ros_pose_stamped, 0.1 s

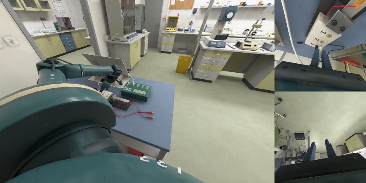R 464 -415 289, 46 -41 -78, 67 75 0, 32. L 269 635 102, -44 46 -77, -72 -70 0, 10. Base. Head 46 40. Camera 88 61 537, 53 55 -64, 72 -69 0
right_pose: {position: {x: 0.4638, y: -0.4155, z: 0.2889}, orientation: {x: 0.336, y: 0.882, z: -0.118, w: 0.307}}
right_gripper: {position: 0.0315}
left_pose: {position: {x: 0.2692, y: 0.6354, z: 0.1018}, orientation: {x: -0.868, y: 0.365, z: 0.310, w: 0.133}}
left_gripper: {position: 0.0105}
base: {forward: 0.0000, left: 0.0000, turn_left: 0.000}
head: {pan: 0.803, tilt: 0.697}

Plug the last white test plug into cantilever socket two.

right_pose: {position: {x: 0.4638, y: -0.4154, z: 0.2889}, orientation: {x: 0.336, y: 0.882, z: -0.118, w: 0.307}}
left_pose: {position: {x: 0.2690, y: 0.6356, z: 0.0952}, orientation: {x: -0.868, y: 0.365, z: 0.309, w: 0.133}}
left_gripper: {position: 0.0000}
